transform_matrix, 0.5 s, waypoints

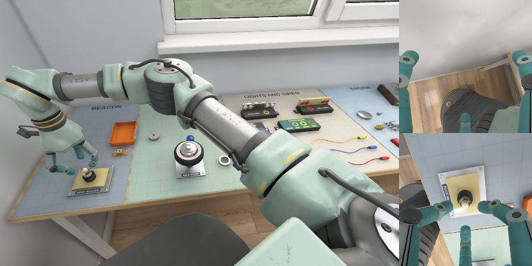R 552 65 92, 1 1 -100, 43 -90 0, 43, tips 0 -30 147, 26 15 147, -25 15 147. L 45 386 410, 52 34 -78, 85 -17 49, 142, tips 0 82 147, 71 -41 147, -71 -41 147. Base. Head -33 44. Camera 94 -43 523, 61 -39 -69, -54 -84 0
right matrix: 0.904 0.427 0.011 0.552 0.427 -0.904 0.007 0.065 0.013 -0.002 -1.000 0.092; gripper: 0.043; thumb: 0.000 -0.030 0.147; index: 0.026 0.015 0.147; middle: -0.025 0.015 0.147
left matrix: -0.032 0.855 0.518 0.045 0.922 -0.174 0.345 0.386 0.385 0.489 -0.783 0.410; gripper: 0.142; thumb: 0.000 0.082 0.147; index: 0.071 -0.041 0.147; middle: -0.071 -0.041 0.147
base: 0.000 0.000 0.000
head: -0.575 0.761

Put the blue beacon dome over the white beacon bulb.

right matrix: 0.896 0.368 0.249 0.543 0.323 -0.924 0.204 -0.026 0.305 -0.102 -0.947 0.131; gripper: 0.046; thumb: 0.000 -0.031 0.147; index: 0.027 0.016 0.147; middle: -0.027 0.016 0.147
left matrix: -0.032 0.855 0.518 0.045 0.922 -0.175 0.346 0.384 0.387 0.489 -0.782 0.410
